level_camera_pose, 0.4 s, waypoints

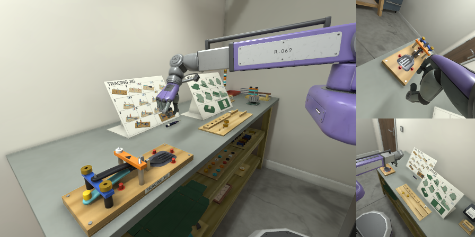R -30 221 667, 2 100 3, -46 3 -89, 14, tips 18 25 104, 17 71 105, 7 36 86, -9 31 78, -18 32 70. Base. Camera 358, 0 32 95, 100 1 0
R493555417502600503454503411014t500500500i500500500m500500500r500500500l500500500 B500500500

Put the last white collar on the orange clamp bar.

R516557446502600503446503416014l500500501
